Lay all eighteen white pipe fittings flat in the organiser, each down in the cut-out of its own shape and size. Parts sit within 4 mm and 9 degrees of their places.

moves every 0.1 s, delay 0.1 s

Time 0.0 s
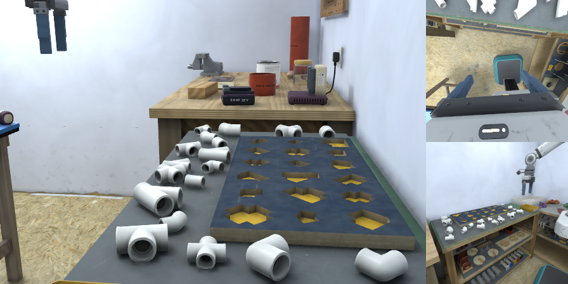C513 R421514490501600500507500400110e349411452

hold
B503500501
B510500503
B519500506
B528500511
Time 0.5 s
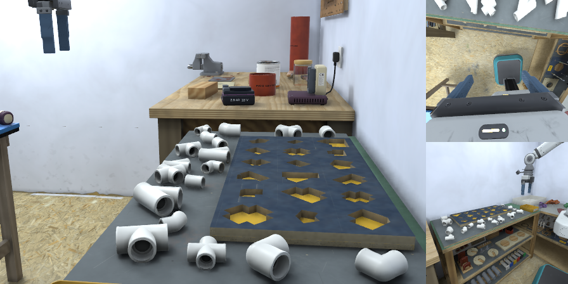C513 R424514490501600500507500400110e351411452

B536501516
B542501519
B546501520
B546501521
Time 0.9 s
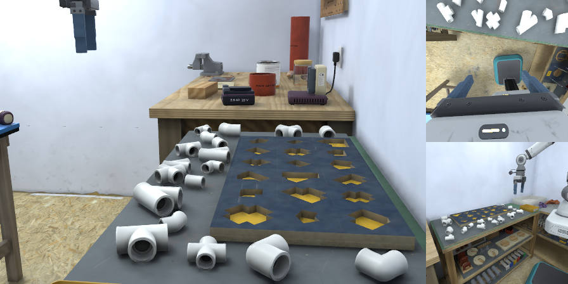C513 R439514494501600500510500401110e366411454

B545501521
B541502520
B535502517
B527503512
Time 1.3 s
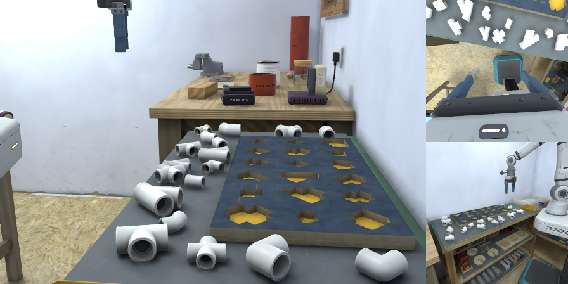C513 R456514501500600500515500401110e385411458

B517503506
hold
hold
hold
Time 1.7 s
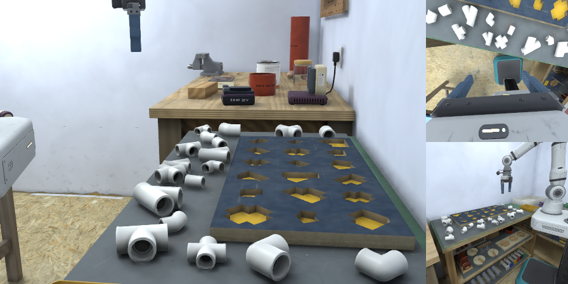C513 R460514504500600500517500401110e392411459

hold
hold
hold
R504513499500503500470 B500500500
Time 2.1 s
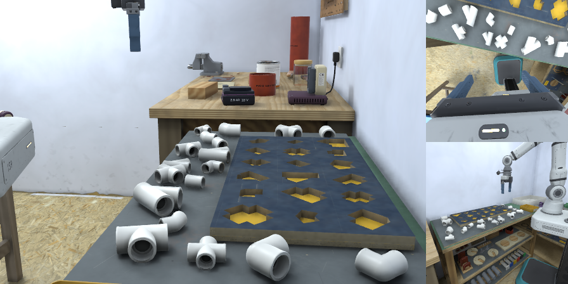C513 R460514504500600500517500401110e392411459

R510529498500508499500
R516541497500517498500
R517547496500527496500
R518550495500533495500
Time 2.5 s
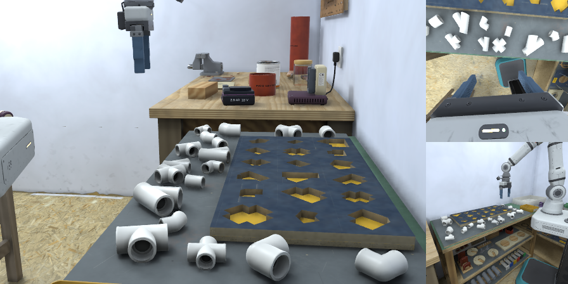C513 R465528503502600499498499400091e399413463

R518552495499535495500
R518552495498535496500
R517552495498535496500
R515550495498532496500
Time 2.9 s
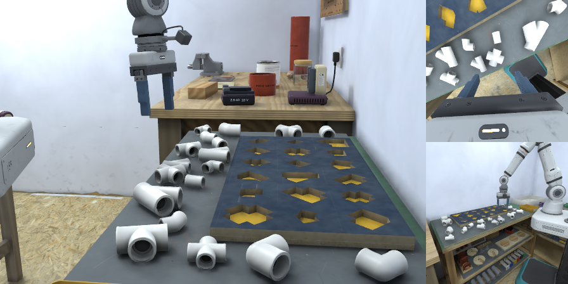C513 R473551500507600495448499415080e417419473

R513547496498527496500
R509539497498518497500
R504530498499509499500
R501516499
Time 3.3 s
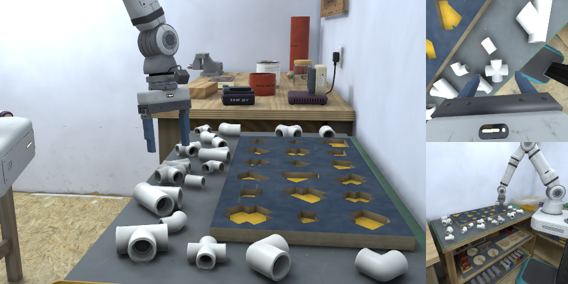C513 R478570499508599489422499437080e433429482

hold
R500499500500500499500
hold
hold
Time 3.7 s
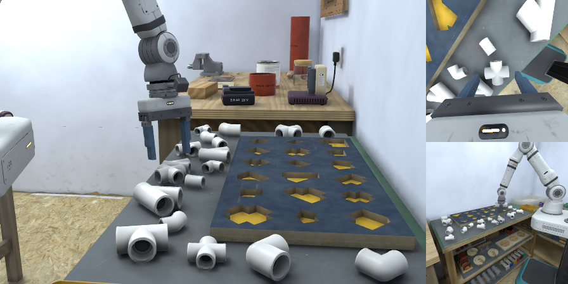C513 R478572499509599489421500438080e436432484

R500512501
R499522501
R499523501
R499516501500500500460
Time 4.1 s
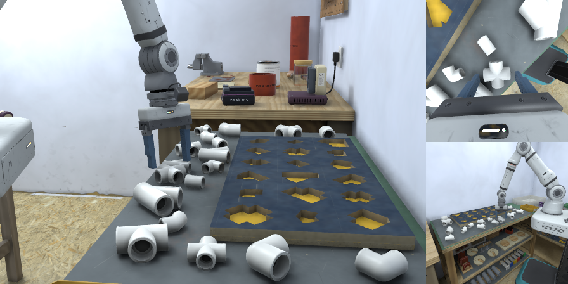C513 R478578499509599489421500438080e439435486

R499508500500500499460
R500502500500500499460
R500500500500500500460
R500500500500500500490
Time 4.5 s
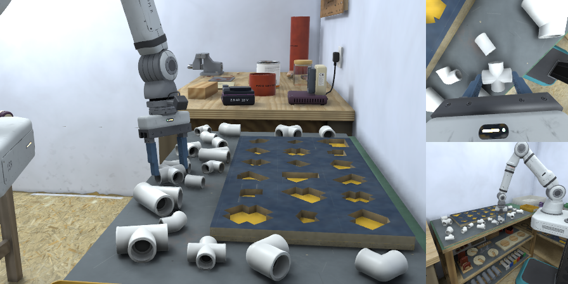C513 R478582499509599489421500439065e442438488

R500499500500500500490
R500497500500500500490
R500483500
R502467501500499500500
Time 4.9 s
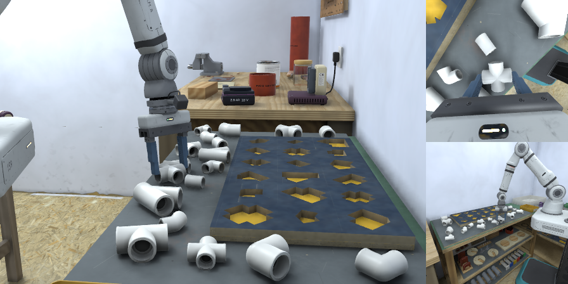C513 R478580499509599489421500439065e441438488

R512458506500496500500
R527460513500492500500
R542476521500482501500
R552492525500471501500
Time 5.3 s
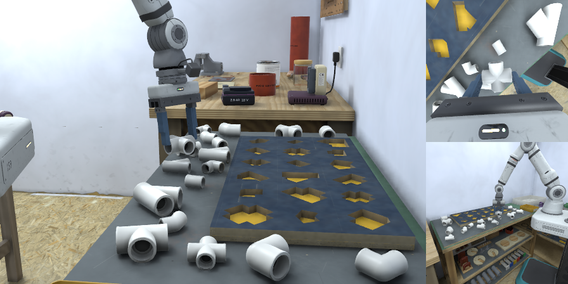C513 R486564503510599490428501431065e434430483

R557500527500465500500
R557500528500462499500
R556500529501460499500
R556500529501460499500
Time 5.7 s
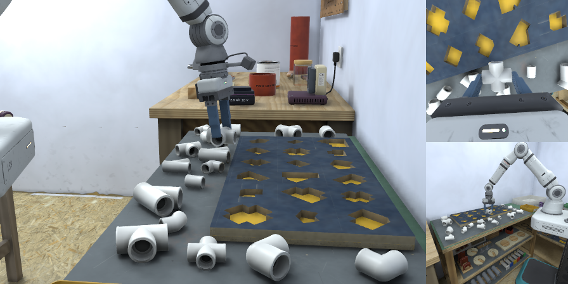C513 R510563515513599496473499404065e443438486

R557500528500461499500
R556500528500461499500
R556501528501462499500
R555502528501465499500
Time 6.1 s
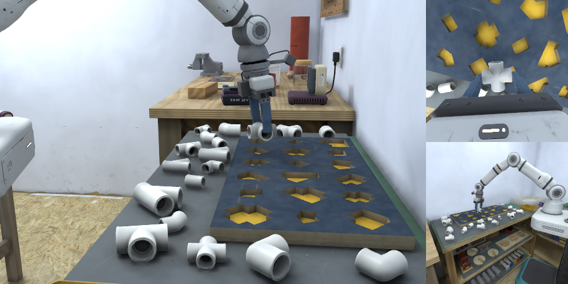C513 R535563527513599504532500405065e456453490

R550508525500475499500
R542515521500485499500
R524521512500493499500
R508523504
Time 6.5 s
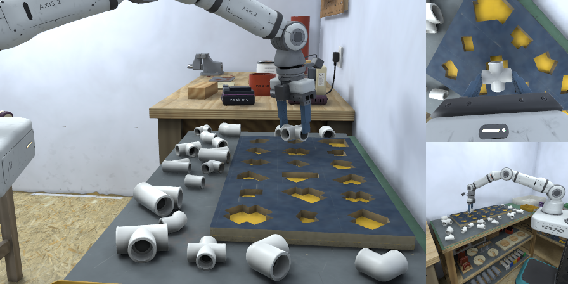C513 R555567537511599508561500421065e468478494

R501514501
R500505500
hold
hold
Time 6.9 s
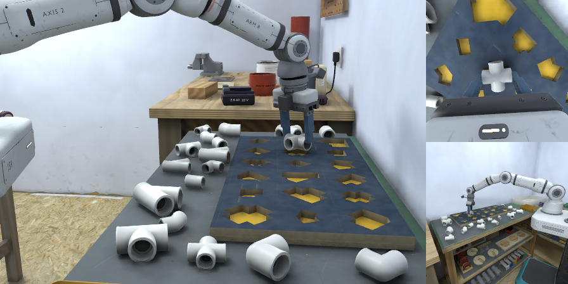C513 R556572538512599508561499421065e470485495

hold
R499500500
R499501500
R498502501
R498504501
R499505501
